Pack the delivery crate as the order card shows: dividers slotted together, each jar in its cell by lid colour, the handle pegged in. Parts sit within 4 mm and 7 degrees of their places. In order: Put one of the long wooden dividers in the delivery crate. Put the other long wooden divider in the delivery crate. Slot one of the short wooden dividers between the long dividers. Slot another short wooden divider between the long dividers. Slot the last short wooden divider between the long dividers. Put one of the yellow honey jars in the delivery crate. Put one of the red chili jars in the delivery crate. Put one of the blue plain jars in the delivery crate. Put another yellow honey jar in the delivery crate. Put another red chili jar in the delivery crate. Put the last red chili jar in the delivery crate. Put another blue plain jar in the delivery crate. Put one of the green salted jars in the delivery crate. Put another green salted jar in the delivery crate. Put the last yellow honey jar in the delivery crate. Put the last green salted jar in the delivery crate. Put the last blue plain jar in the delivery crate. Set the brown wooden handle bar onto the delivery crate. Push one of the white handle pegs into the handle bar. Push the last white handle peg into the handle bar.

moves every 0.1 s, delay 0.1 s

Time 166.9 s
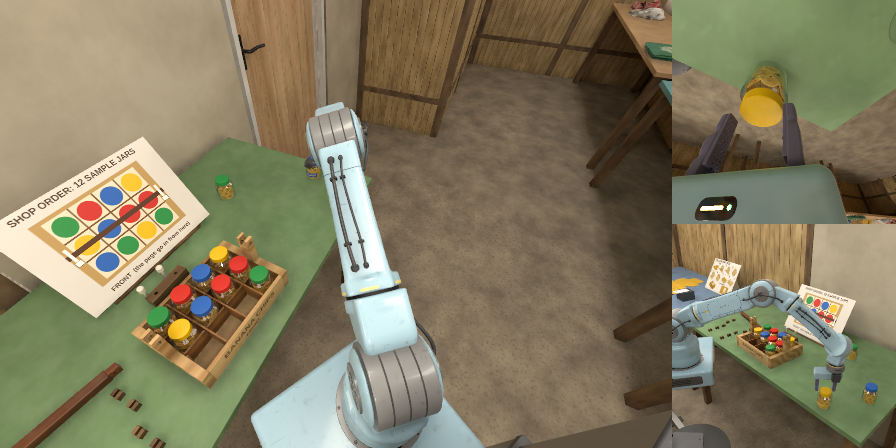C548 R502673440501600500466501594056e500583368

R500505500
R500502500
hold
R500500500500500500482
hold
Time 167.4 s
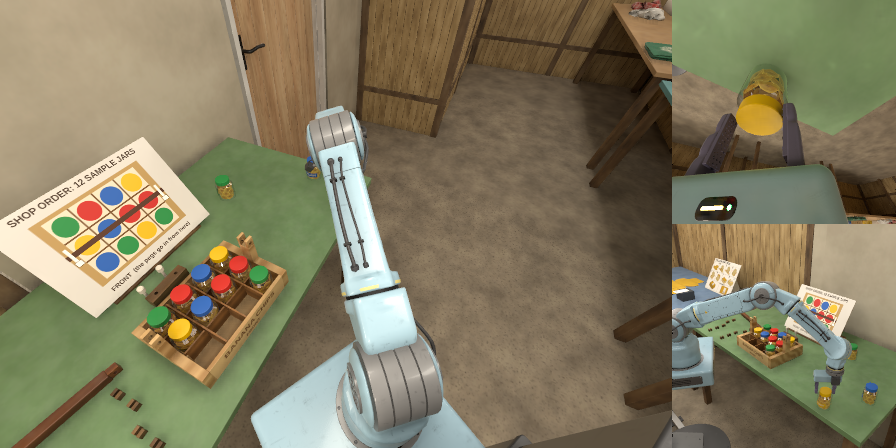C548 R502675440501600500466501594056e500584369

hold
hold
hold
hold
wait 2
R500487500
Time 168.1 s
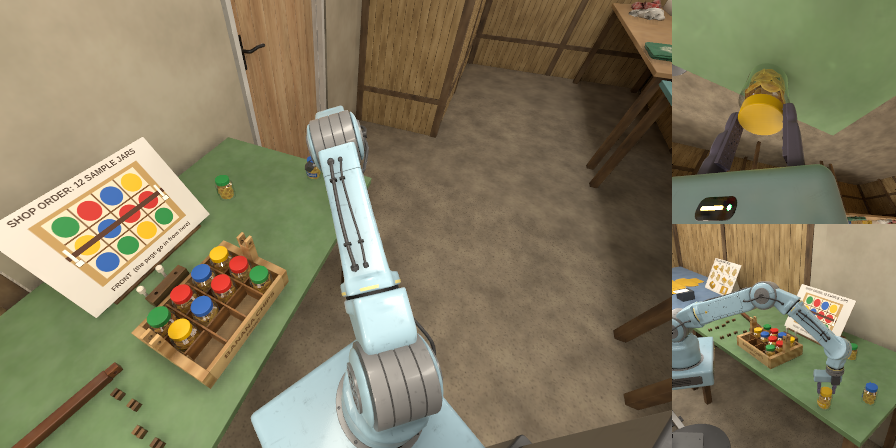C548 R502675440501600500466501594046e500584369

R498474497
R489470483
R480475468e490462477
R474482459e487461473
R472487455e483465471
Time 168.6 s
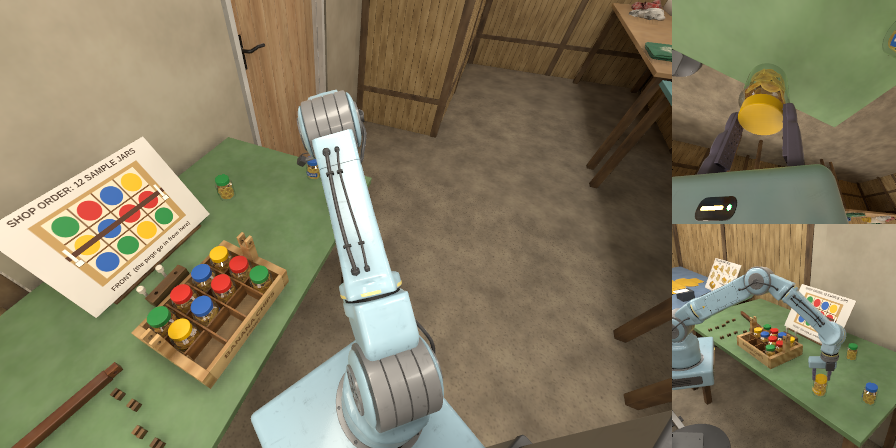C548 R495663428500600500466500594046e496568359

R470490454499500500500e481468470
R471489453
R471489453
R471490454
R471490454
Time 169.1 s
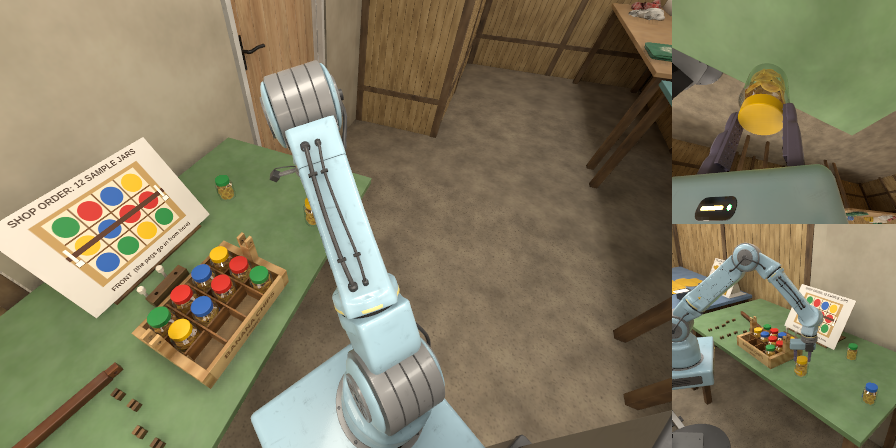C548 R479657403500600500466500594046e487552342

R472489454
R471489454
R471490454
R471490453
R471489453
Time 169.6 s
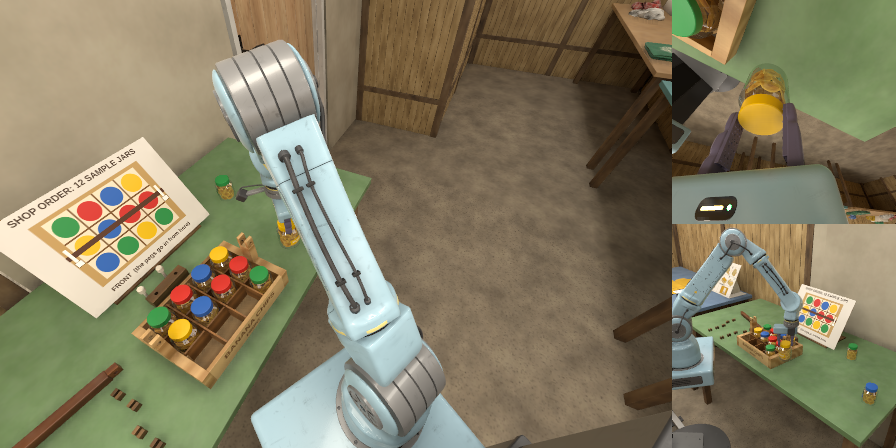C548 R465652380500600500466500594046e482544327

R471489454
R471490454
R471490453
R472490453
R475494458500500501500
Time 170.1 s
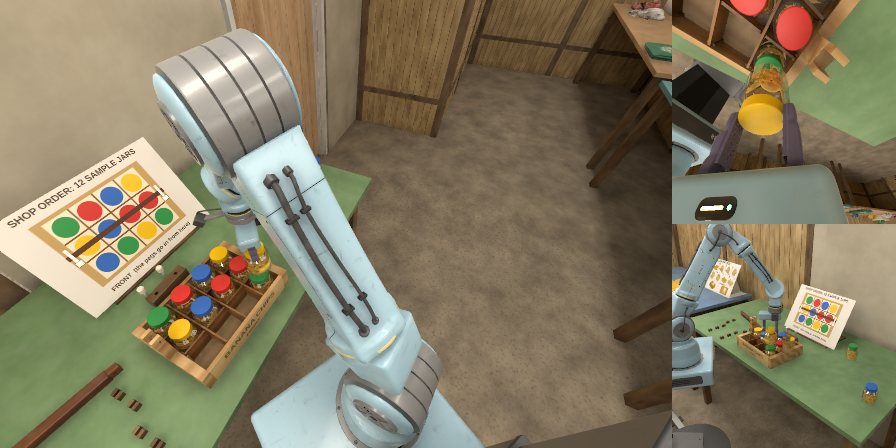C548 R449646355501600500466500594046e478536308

R478500464
R485509478
R494517491
R499514499
R500506499
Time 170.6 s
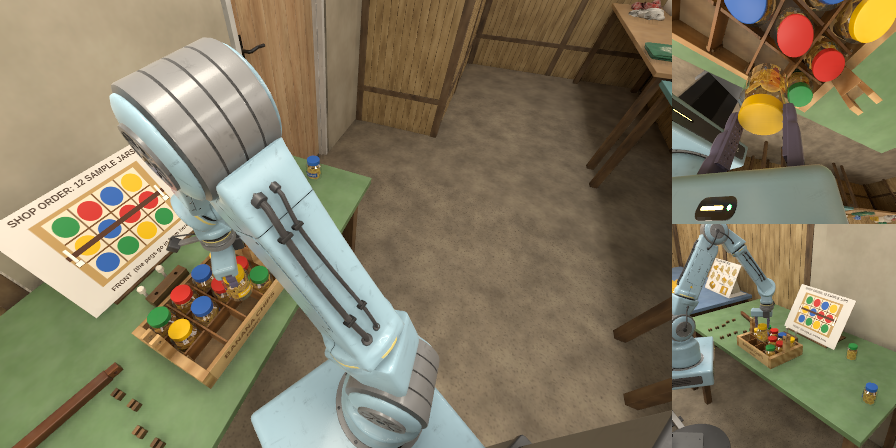C548 R441650342500600500466500594046e474536300

R500501499
hold
hold
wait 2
R500509500
R500517500500499500500
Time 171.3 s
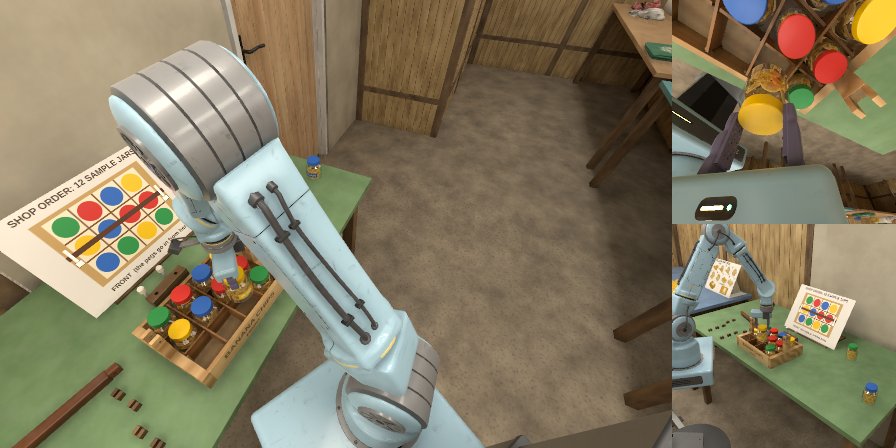C548 R441652342500600500466500594046e472537302

R499520500
R500519500
R500516500
R500514500
R501516500
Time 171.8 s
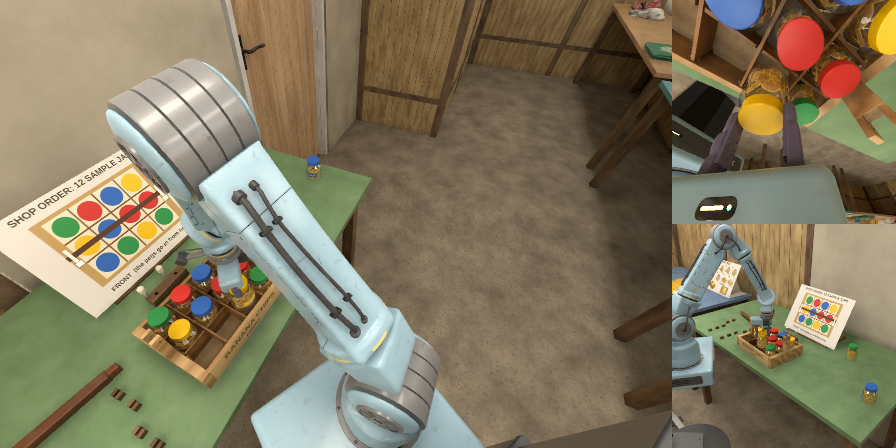C548 R441661342500600500465500594046e468541306

R501521500
R500522500
R500521500
R500515499
R500508500
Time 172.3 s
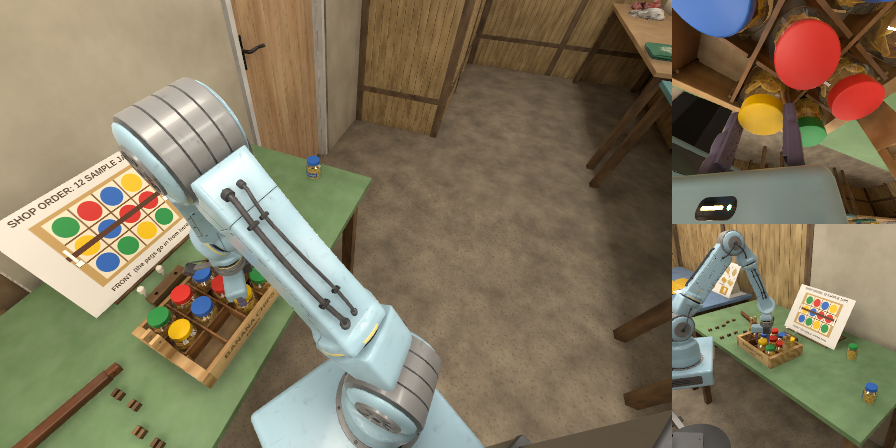C548 R441673341500600500465500594046e462548312

R500503500
hold
hold
R500502500500500500510
hold
hold
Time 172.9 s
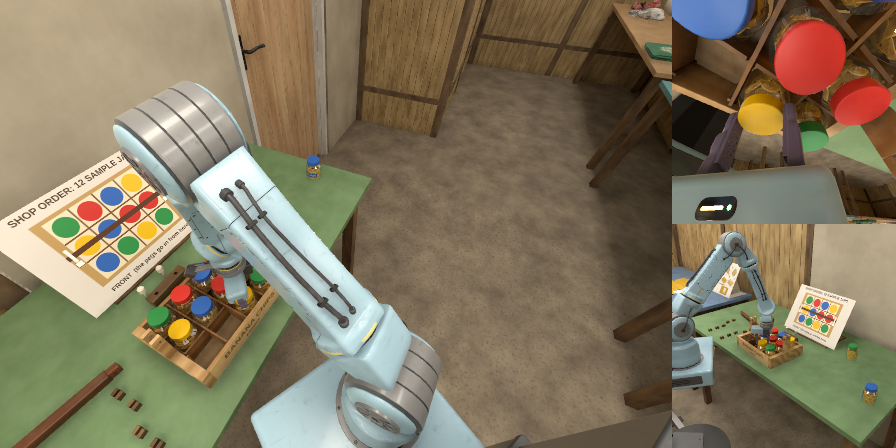C548 R441673341500600500465500594049e461549313

hold
hold
hold
R500498502
R499495503
R499486502e509492495
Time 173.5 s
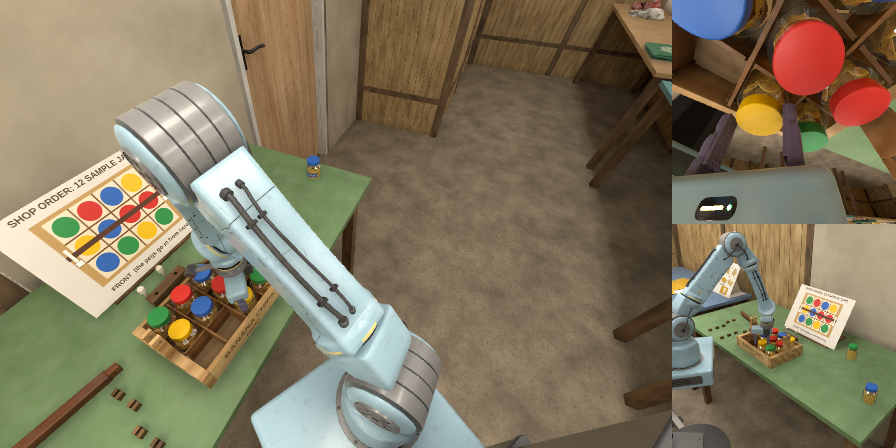C548 R441673342500600500465500594056e462548313

R499476502
R497466510
R493461519500501501500
R489470531501508505500
R486483542502514510500
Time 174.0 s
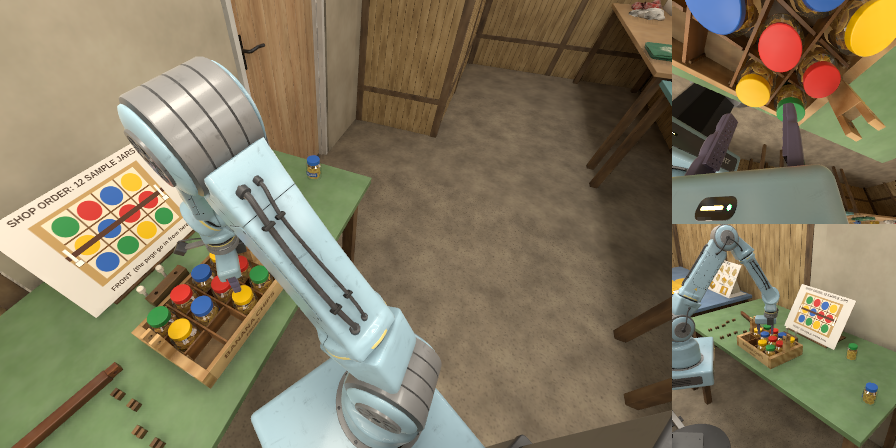C548 R438656350496600501470498595056e469541309

R483492550502515512500
R483496551502514511500
R482498551502514510500
R482499552502514510500
R483500551502513510500
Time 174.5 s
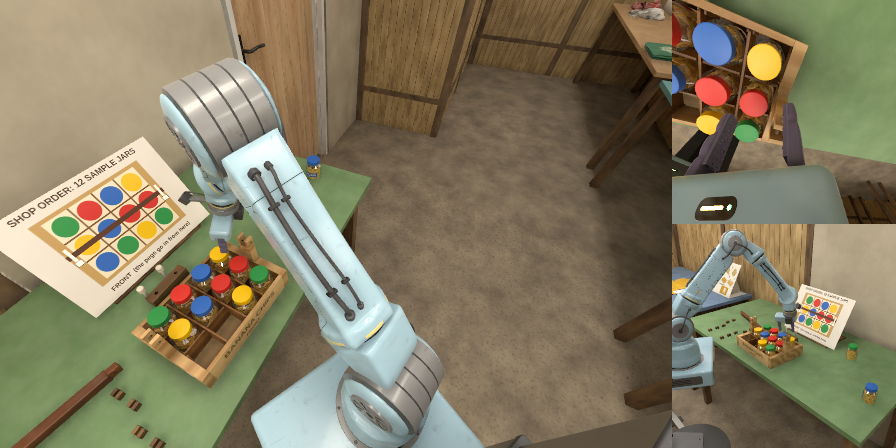C548 R429653375480598507495492600056e471546320

R482500552502513511500
R482502552502513511500
R483503552502513510500
R483504553502513510500
R483505553502514511500
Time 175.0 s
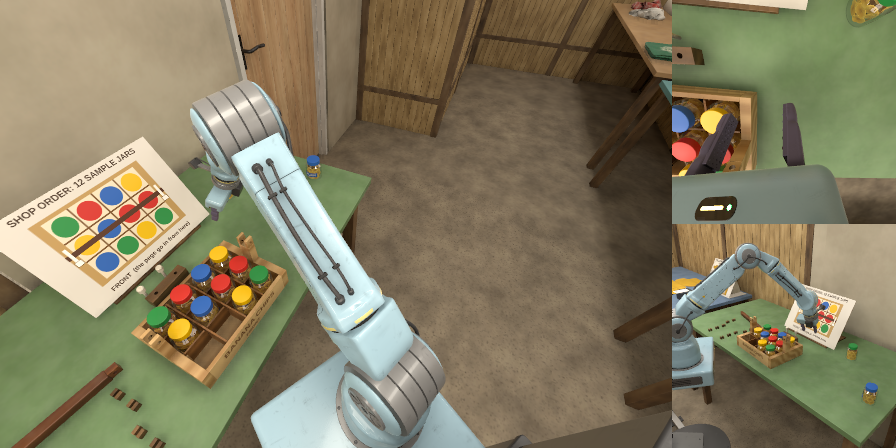C548 R419654406464592518524491597056e468560337

R483507552502514511500e499531528
R483508551502513510500e498535528
R483509551502513510500
R484509551503513510500
R484509550503513510500
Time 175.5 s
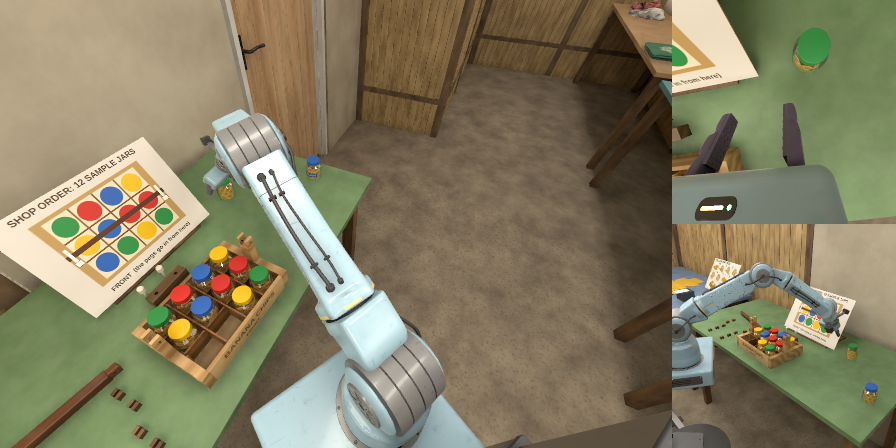C548 R411658431455584529547494588056e467575349

R485509548502512510500
R487511540502511509500
R490515534502509507500
R493519521501505504500
R497522509501502502500
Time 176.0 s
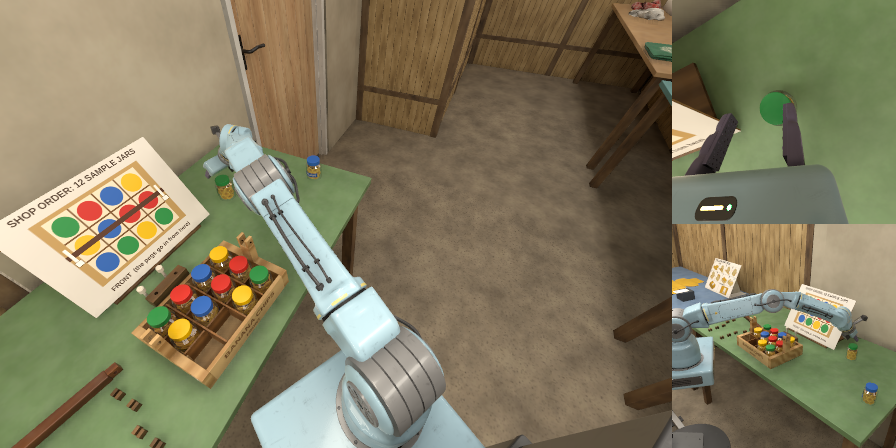C548 R404664452450576541563500577056e465603359

R499515502
R500508501
hold
R500501500
hold
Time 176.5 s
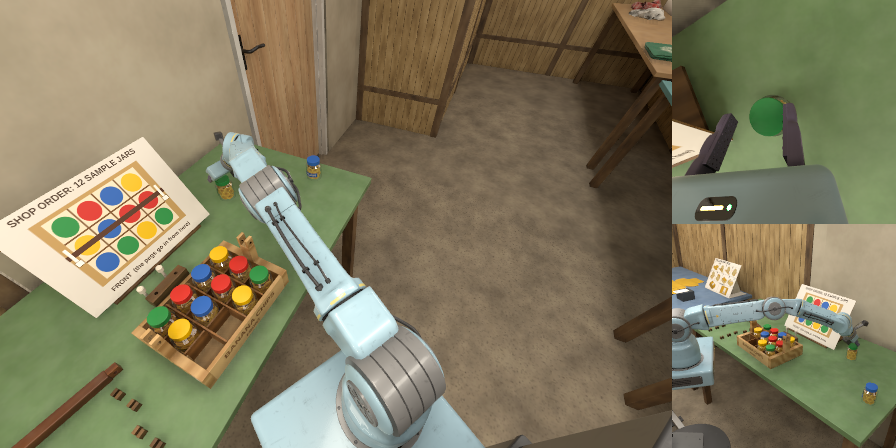C548 R404669454449575542564500577056e465611361

hold
hold
R501506501
R502511501500501500500
R501513501
R500511500
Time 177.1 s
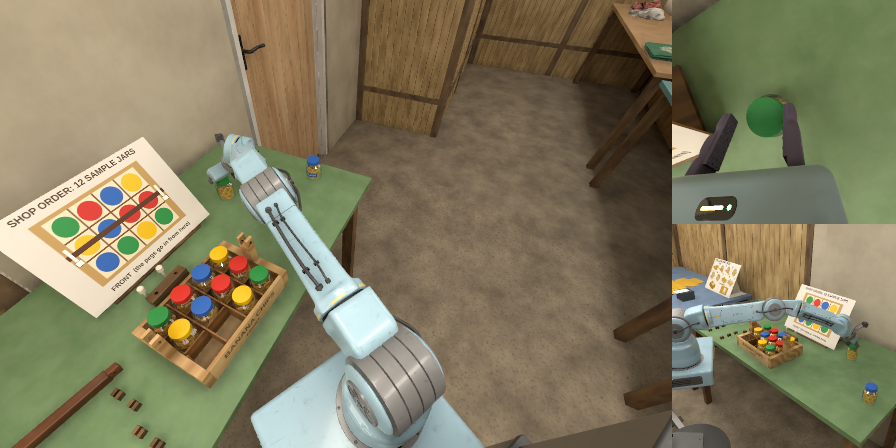C548 R404672454450575543565500576056e465613362

R500508500
R500505500
hold
hold
R501500500500500500482
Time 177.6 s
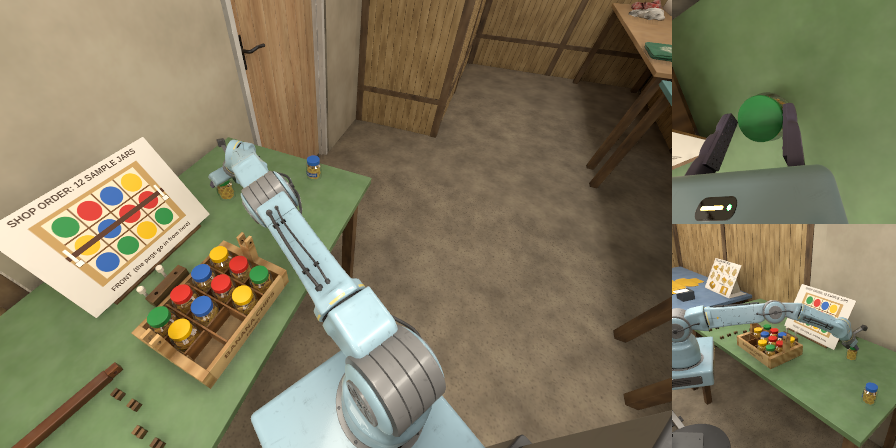C548 R404676454450575543565500576056e465615362

hold
R500500500
hold
hold
hold
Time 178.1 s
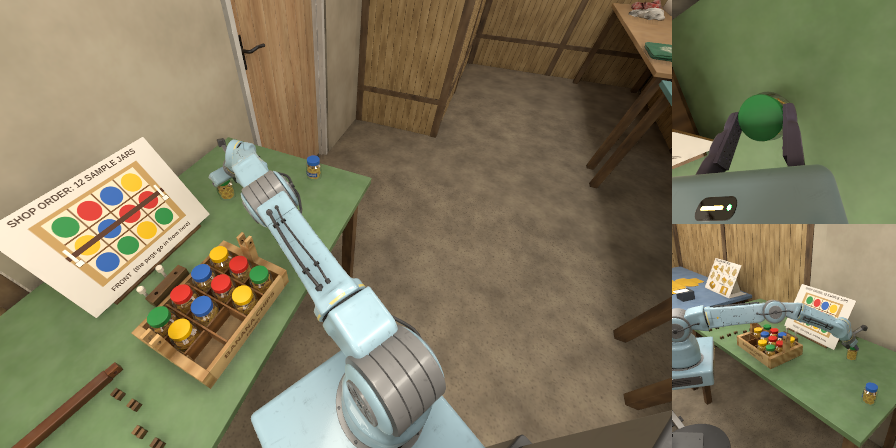C548 R404675454450575543565500576047e465614362

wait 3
R500501500
hold
hold
R499489500
R500475499
R501461492
R504457483500498500500
R505465471499490500500
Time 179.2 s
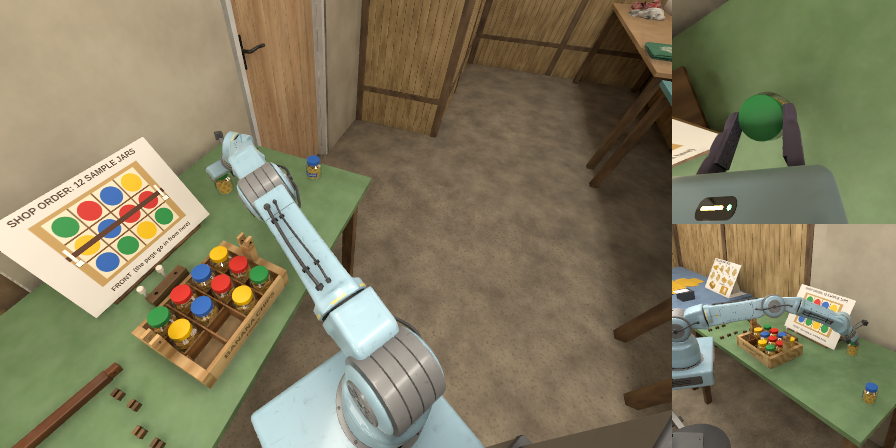C548 R404664451449575543564500577047e465598358

R507478459499482500500
R508488451500480500500
R508492446500480500500
R508494445499480500500
R510494444499480500500
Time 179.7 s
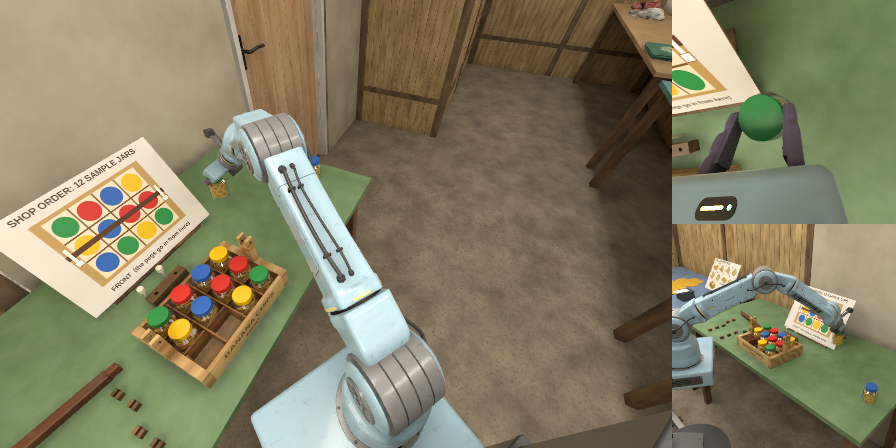C548 R408654427439575525537500593047e478572354

R510494445499481500500
R510494444499480500500
R511494444499480500500
R511495445499480500500e522481493
R511495445499481500500
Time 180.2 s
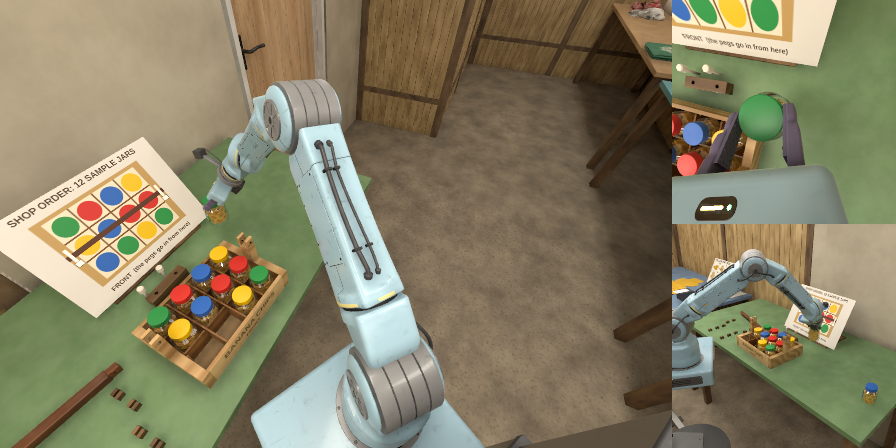C548 R413651400434575503505500600047e489560350

R511495445500481500500
R511494445500480500500
R511495445499480500500
R511495446499481500500
R511495446499481500500
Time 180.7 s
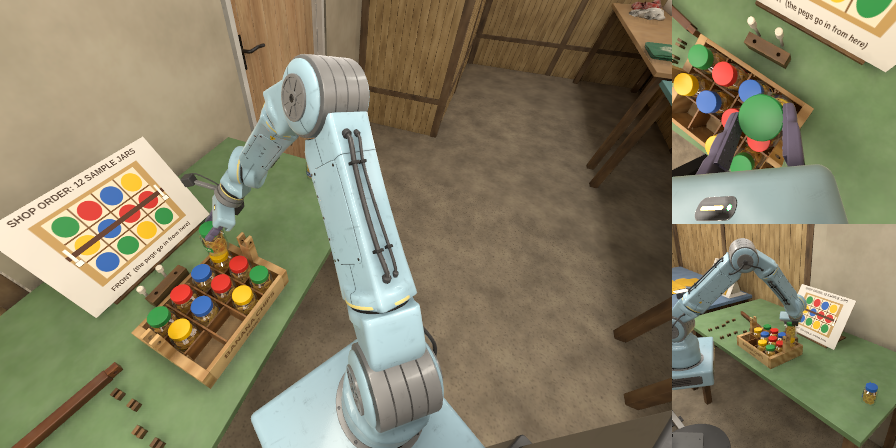C548 R420647367437575477466500594047e498549343

R512494444500480500500
R512494445500480500500
R512495446499481500500e503490489
R511496447499481500500e502491489
R510499455500483500500e499495492
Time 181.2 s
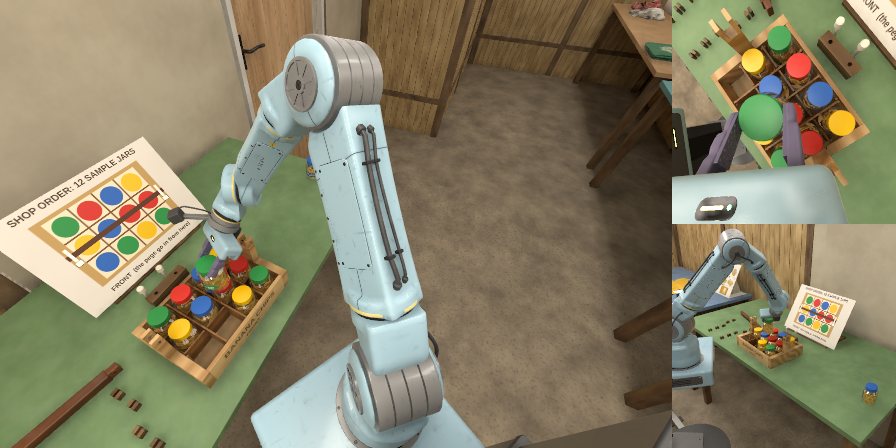C548 R426644340448574458438500578047e500544337

R508505464500486500500
R505513480499492500500
R502518492
R500513498
R500505499
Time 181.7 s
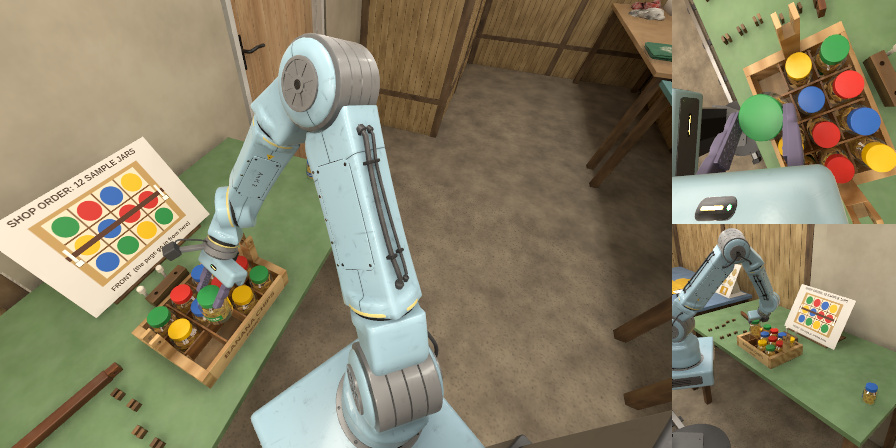C548 R429649324457574448423500564047e498545338

R500501500
hold
hold
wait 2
R500509500500500499500
R500518499
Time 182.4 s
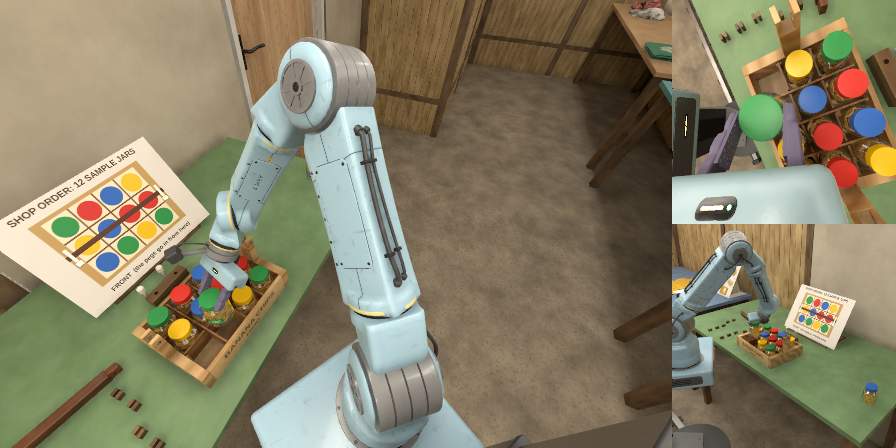C548 R429651324457574448424500564047e497547340

R499521500
R500519500
R501516500
R501514500
R501516500
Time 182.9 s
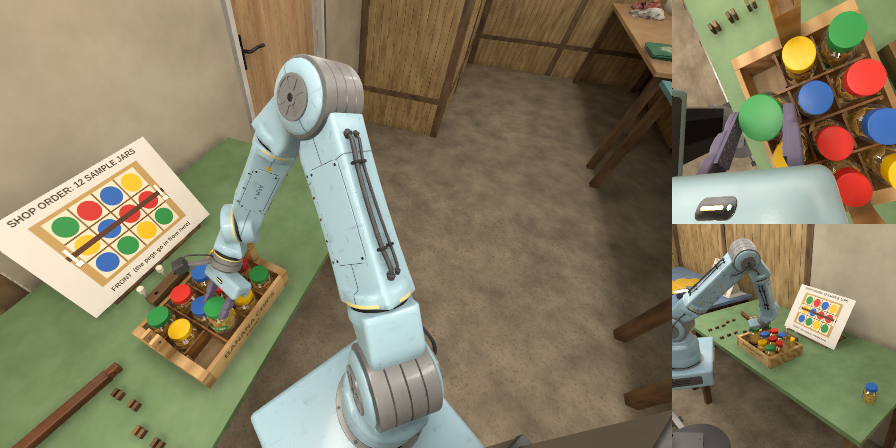C548 R429661324458574448423501564047e494554347

R500520500
R500522500
R500521500
R500515500
R500508500
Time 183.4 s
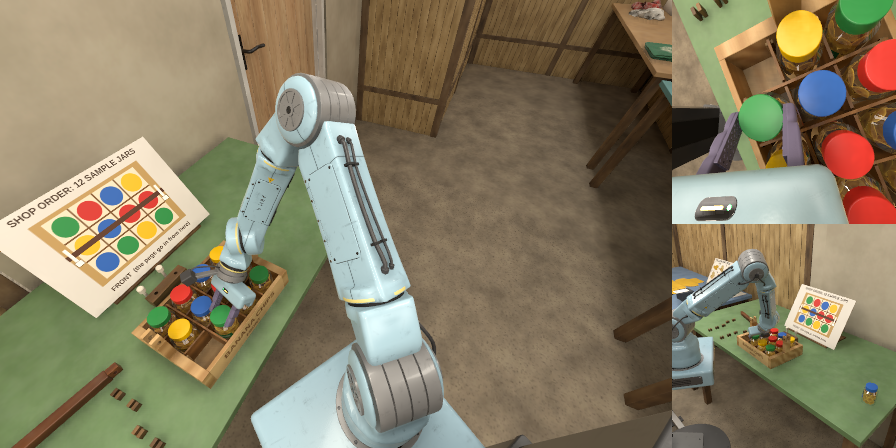C548 R429672324458574448423501564047e492563354

R500503500
hold
hold
R500501500501500500510
R500501500501500500509
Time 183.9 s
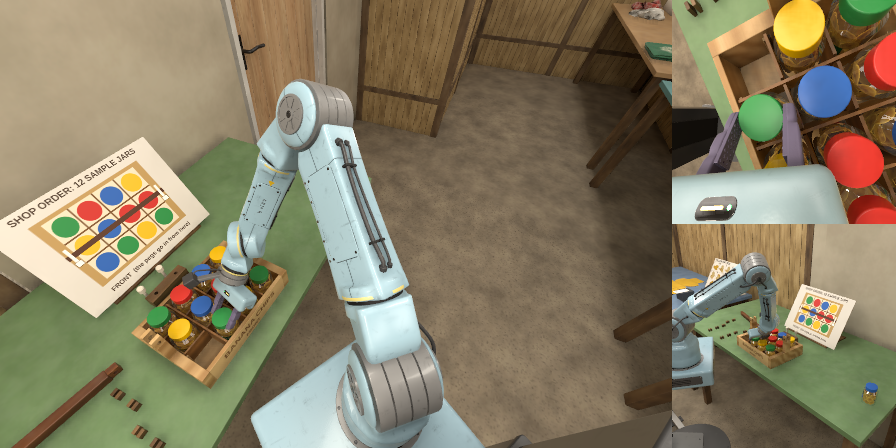C548 R429673324458574449423501564050e492564355

hold
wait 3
R499499501
R498496502
R499485502
R500473503
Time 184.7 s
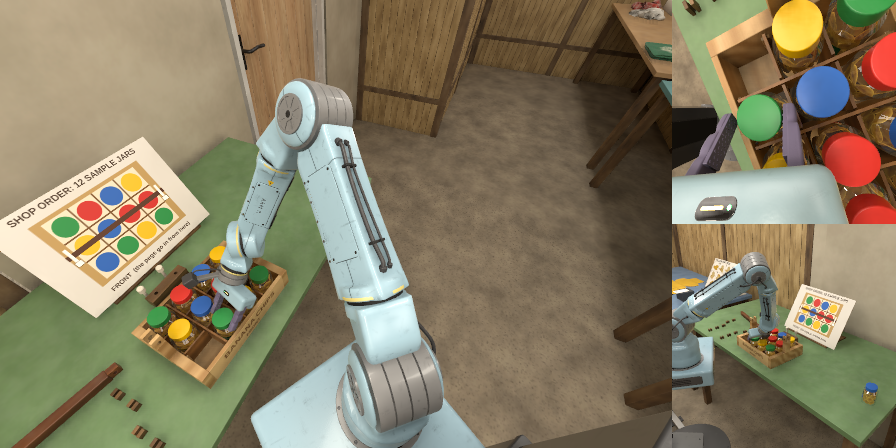C548 R429671324458575449423501564056e492561353

R504463510
R507460521500502500503
R510469533500511499500
R513481542499520498500e525486493
R515490549499522498500
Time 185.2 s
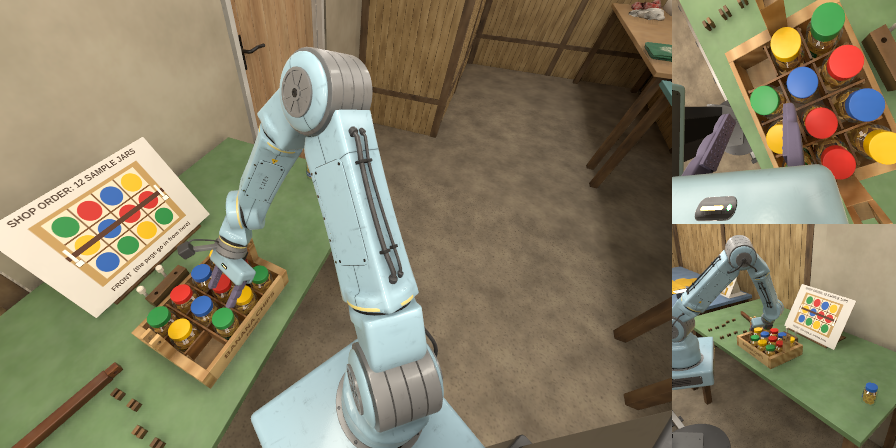C548 R432654335453575454431501573059e501547343

R517492554500521499500
R518494554500520499500
R518494554500519499500
R518494554500519498500
R518495554500520498500
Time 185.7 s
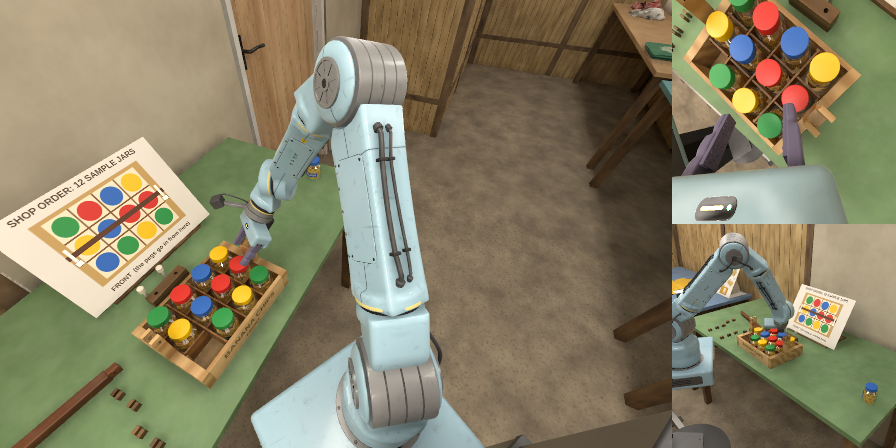C548 R441650361442576472460503592059e508546343

R518496554500520498500
R518498554500519498500
R519499555501520499500
R519501554501520499500
R519502554500520498500
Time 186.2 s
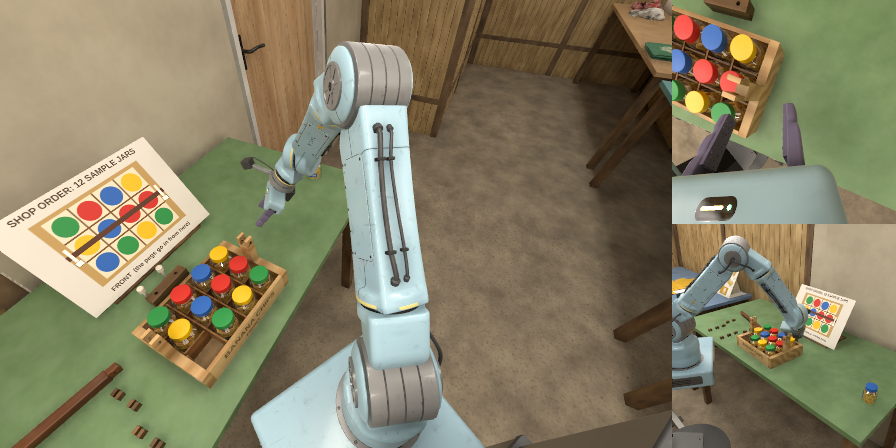C548 R452648394438579497501504600059e511549347

R519503554500519498500
R519505554501519498500e499515515
R519507553501519498500
R520509554500520499500
R519510553500519499500
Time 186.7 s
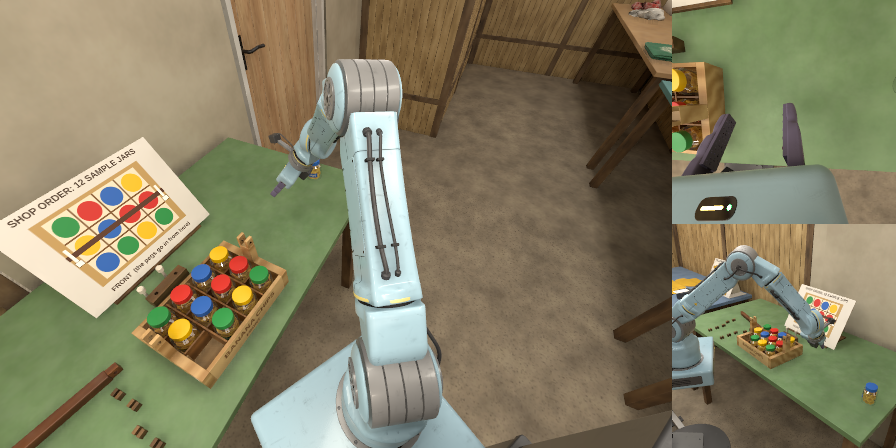C548 R463651424444581519537504593059e508559355

R519511552501519498500
R519512553501520498500
R519513553500520498500
R520513552500519498500
R520514553501519498500
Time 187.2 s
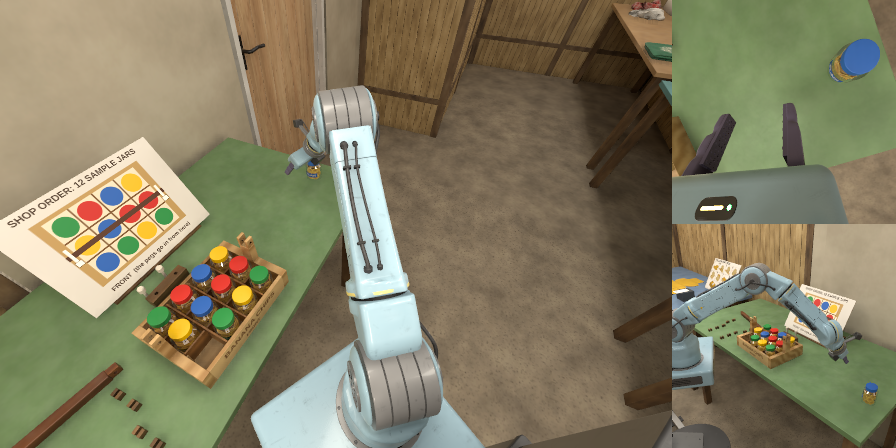C548 R474657453457583537568502574059e501575365

R520513551501519499500
R517512544501517499500
R514510537501514498500
R511510529501511498500
R506516518500507499500
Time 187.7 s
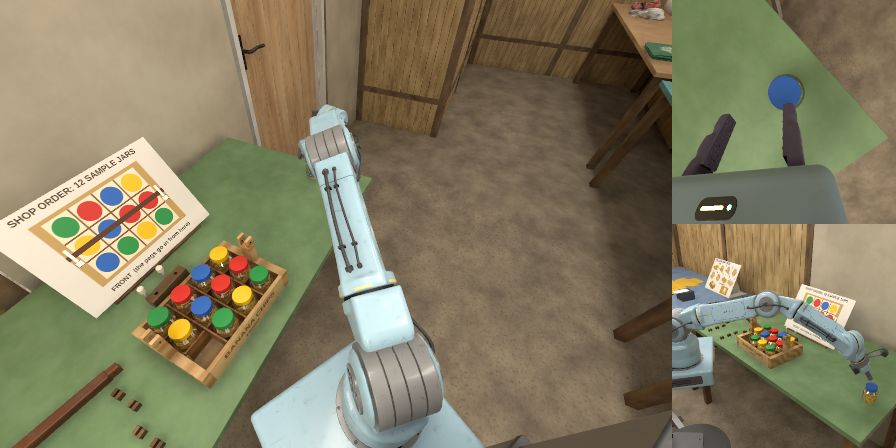C548 R484663477473584548587499549059e499601374

R503517508
R501511503
R500504501
hold
hold
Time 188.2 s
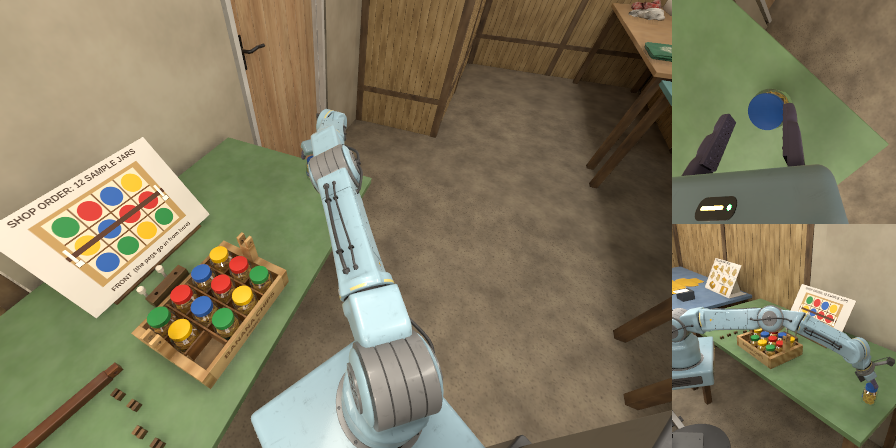C548 R485668480476584549589499546059e500607376

hold
hold
hold
R499507501500500501500
R499513502
R500516502
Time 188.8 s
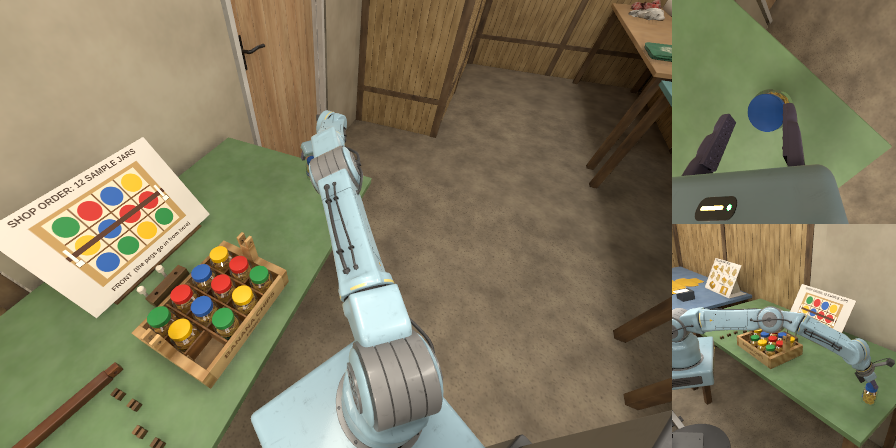C548 R484671480475584549589500546059e500610376

R500513500
R500510500
R500506500
hold
hold
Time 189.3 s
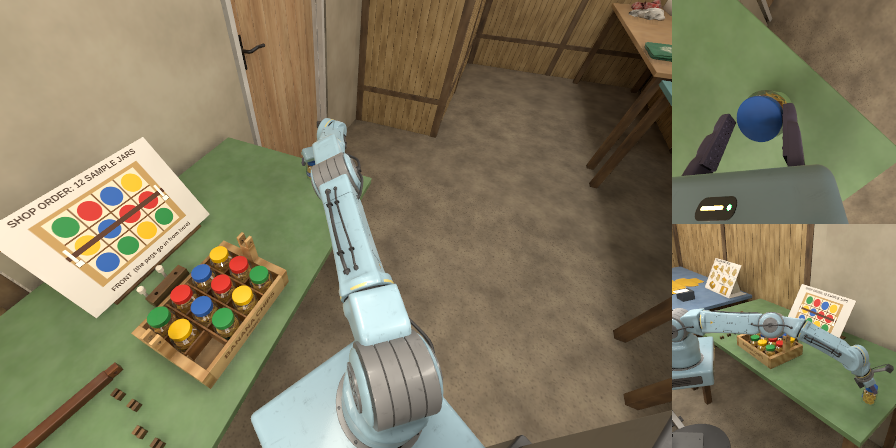C548 R484676481475583549589500546059e501613376

hold
R500500500500500500480
hold
hold
hold
hold
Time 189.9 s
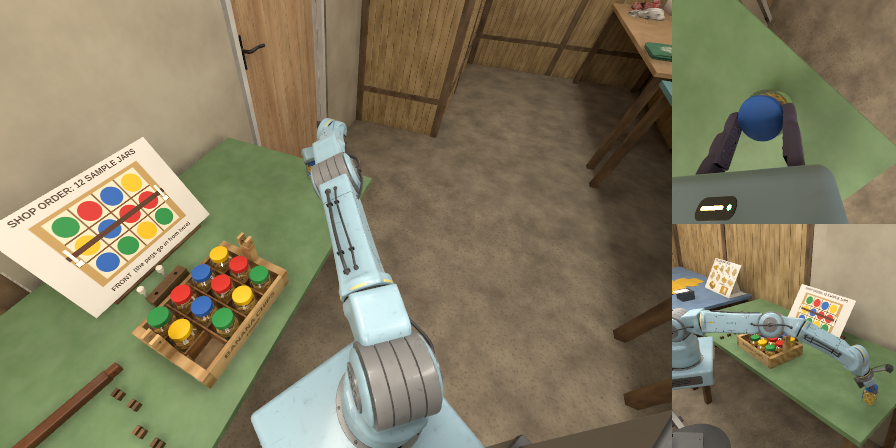C548 R484676481475583549589500546047e501613376

hold
hold
R500500501500500500490
hold
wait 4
R500487499
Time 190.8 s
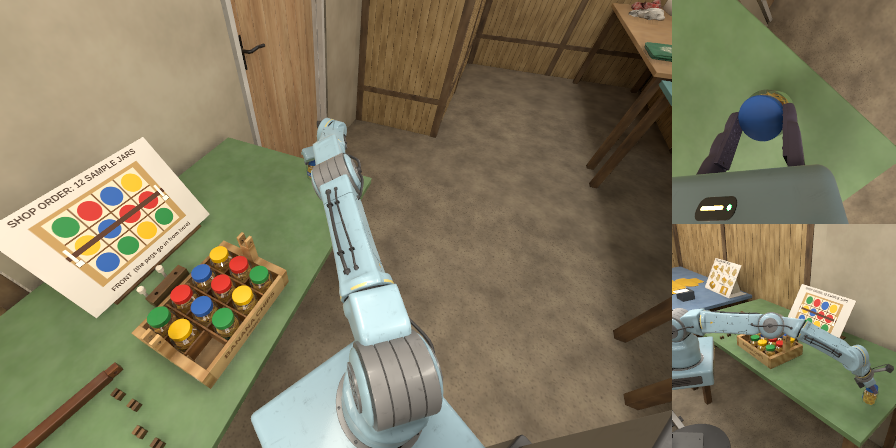C548 R484676481475583549589500546047e501613377

R500473499
R498459495
R495454489
R490453479500497500500
R488462469500492500500
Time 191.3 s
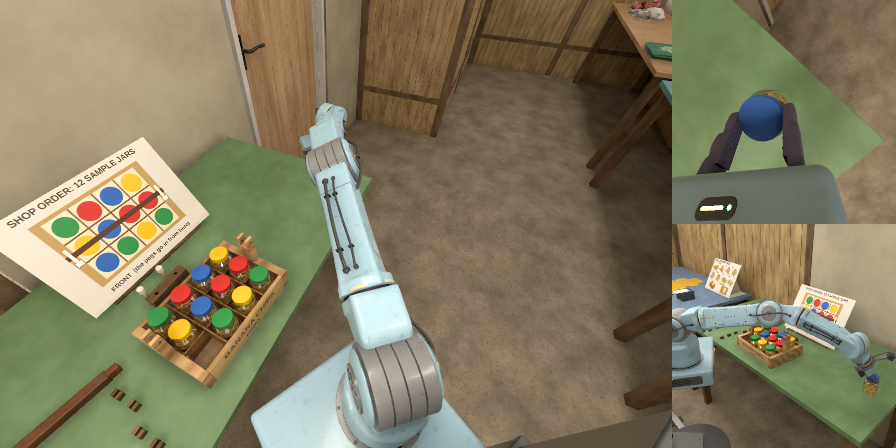C548 R483660478475583549589500546047e498599373

R484472461500485500500
R482480454499479500500
R480485451499478500500
R480487450499480500500
R478488447499481500500
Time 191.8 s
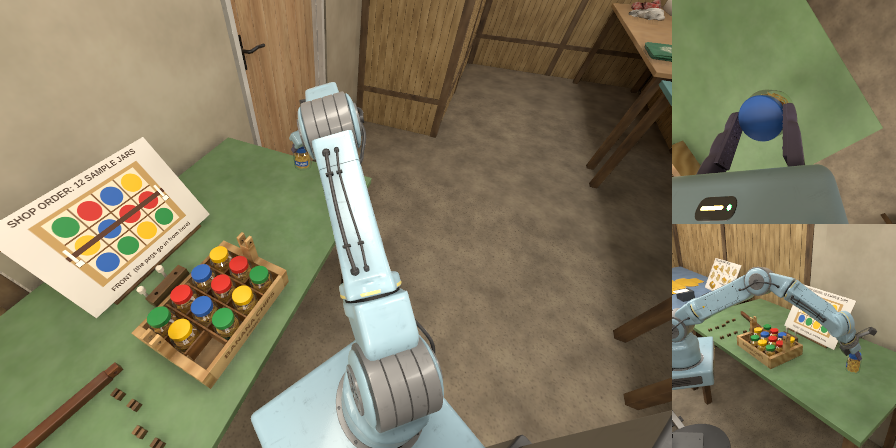C548 R474645454460583539569500572047e499566358

R479489448499482500500
R480490448499482500500
R480489448500481500500
R480490447500481500500e510476478
R480491448499482500500
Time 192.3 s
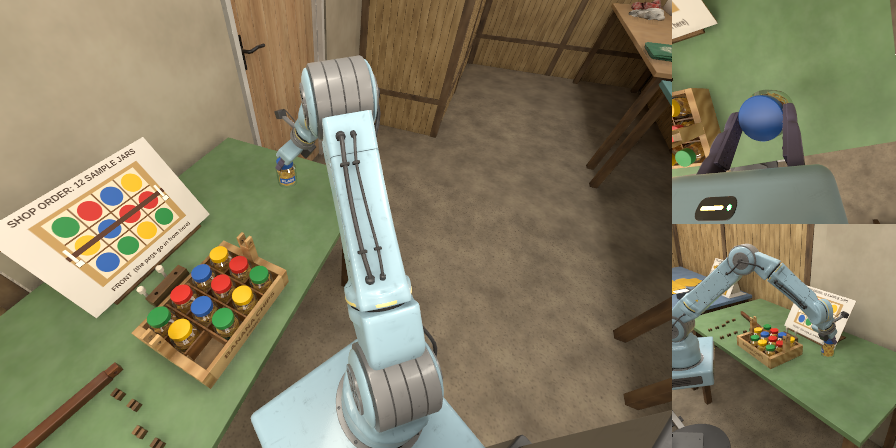C548 R463638425450583523541499591047e503550345

R480492448499482500500
R479493447499481500500
R480495446499481500500
R481496448499481500500
R480497447499481500500
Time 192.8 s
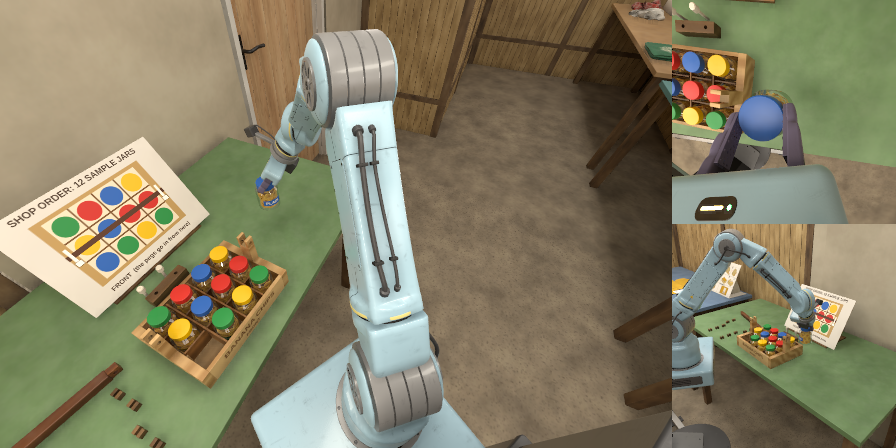C548 R452634397445583504508500600047e504540334

R480499446499481500500
R480501446500481500500
R481501448500481500500
R481502448499481500500
R481504447499481500500
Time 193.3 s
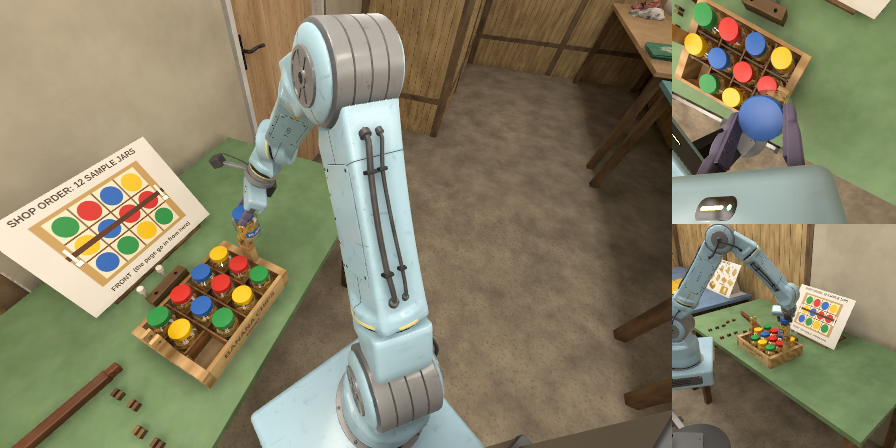C548 R441634368447583484472500596047e502535325

R481505447500482500500
R481504447500482500500
R482505447499481500500
R483505448499482500500e491500495
R482505447500482500500
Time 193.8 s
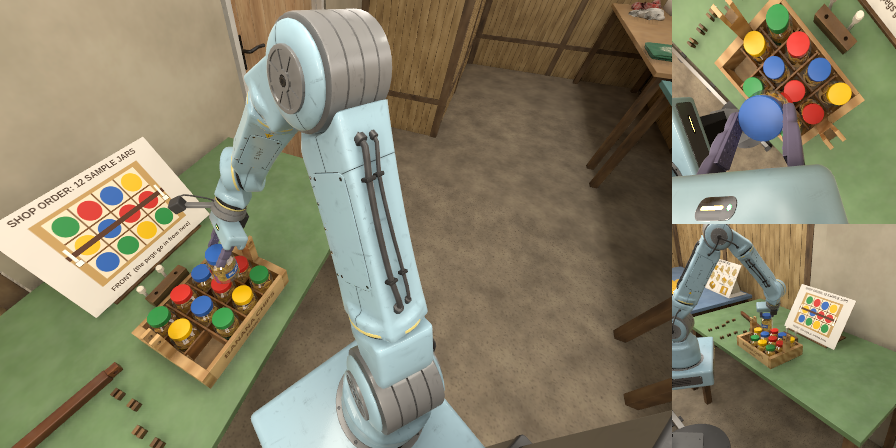C548 R432636342454583468444501583047e498534321

R482505447500481500500
R484506452499480500500
R486507457499481500500
R489514467500487500500
R492521477
